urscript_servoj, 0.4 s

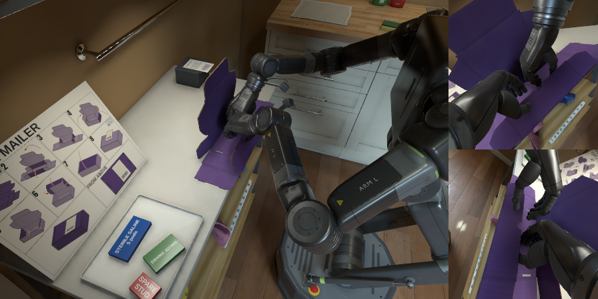R joints 50 23 -54 87 61 -69 -24, 501 -40 840, 4 -7 -100, 36 93 -5, 27, tips 15 27 124, 21 69 126, 4 68 125, -13 68 121, -27 70 109. L joints 47 36 -63 111 29 -58 50, 481 47 869, 10 -23 -97, -92 36 -18, 25, tips 16 -28 124, 21 -69 125, 4 -68 125, -12 -69 122, -27 -71 109. Torso joints 309. Base. Camera 290 770 1539, 23 -67 -70, -94 -35 2
servoj([0.8746, 0.4070, -0.9390, 1.5138, 1.0667, -1.1984, -0.4238]) # right
rq_move(184) # right
set_thumb([0.015, 0.027, 0.124]) # right
set_index([0.021, 0.069, 0.126]) # right
set_middle([0.004, 0.068, 0.125]) # right
set_ring([-0.013, 0.068, 0.121]) # right
set_little([-0.027, 0.070, 0.109]) # right
servoj([0.8128, 0.6302, -1.0952, 1.9288, 0.5056, -1.0131, 0.8720]) # left
rq_move(188) # left
set_thumb([0.016, -0.028, 0.124]) # left
set_index([0.021, -0.069, 0.125]) # left
set_middle([0.004, -0.068, 0.125]) # left
set_ring([-0.012, -0.069, 0.122]) # left
set_little([-0.027, -0.071, 0.109]) # left
set_torso([0.309])
set_base([0.000, 0.000, 0.0000])

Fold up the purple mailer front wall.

servoj([0.8693, 0.4023, -0.9500, 1.5025, 1.0616, -1.2015, -0.4270]) # right
rq_move(176) # right
set_thumb([0.014, 0.026, 0.124]) # right
set_index([0.023, 0.074, 0.127]) # right
set_little([-0.027, 0.071, 0.109]) # right
servoj([0.8320, 0.6203, -1.0931, 1.9033, 0.5421, -1.0267, 0.8631]) # left
rq_move(164) # left
set_thumb([0.014, -0.023, 0.124]) # left
set_index([0.021, -0.077, 0.125]) # left
set_middle([0.004, -0.077, 0.125]) # left
set_ring([-0.012, -0.077, 0.122]) # left
set_little([-0.027, -0.080, 0.109]) # left
